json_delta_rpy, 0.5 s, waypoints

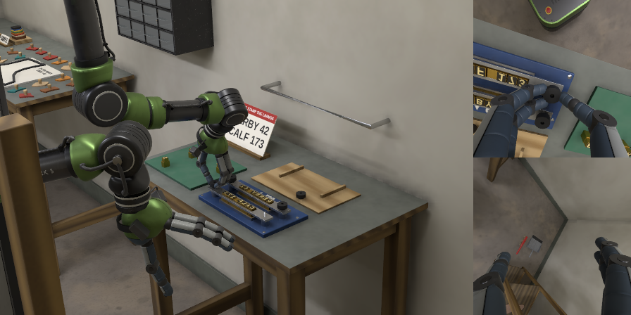R 361 -229 229, 67 -2 -74, 74 -2 67, 126, tips 0 -75 146, 12 74 147, -12 74 147. L 307 464 47, 1 -1 -100, -81 59 -1, 15, tips 0 18 144, 12 -16 145, -12 -12 144. Base. Camera 548 -1251 888, -10 91 -41, 100 9 -4

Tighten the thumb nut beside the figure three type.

{"right": {"position": {"x": 0.0, "y": -0.5, "z": -0.1}, "rotation": {"roll": 0.1, "pitch": 0.0, "yaw": 0.0}, "index": {"index_x": 0.0, "index_y": -0.1, "index_z": 0.0}, "middle": {"middle_x": 0.0, "middle_y": -0.1, "middle_z": 0.0}}, "left": {"position": {"x": 0.1, "y": -3.1, "z": 0.1}, "rotation": {"roll": -0.1, "pitch": 0.3, "yaw": -74.2}, "grip": 0.01, "thumb": {"thumb_x": 0.0, "thumb_y": -5.1, "thumb_z": -2.0}, "index": {"index_x": 0.0, "index_y": 3.9, "index_z": -1.0}, "middle": {"middle_x": 0.0, "middle_y": 2.1, "middle_z": -1.0}}, "base": {"forward": -0.1, "left": 0.0, "turn_left": 0.0}}
